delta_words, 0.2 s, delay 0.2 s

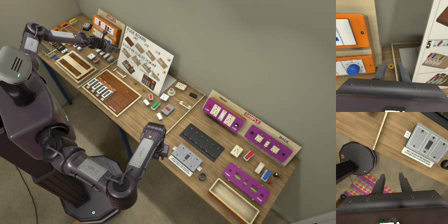R -48 1137 444, 0 100 0, 98 0 -19, 37. L -367 1177 1292, 59 65 47, 62 0 -79, 31. Base. Camera 1270, 0 85 53, 100 0 0

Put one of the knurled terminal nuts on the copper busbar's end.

R near 1 tipaway 0 L right 14 down 21 away 12 cw 2 B500500500
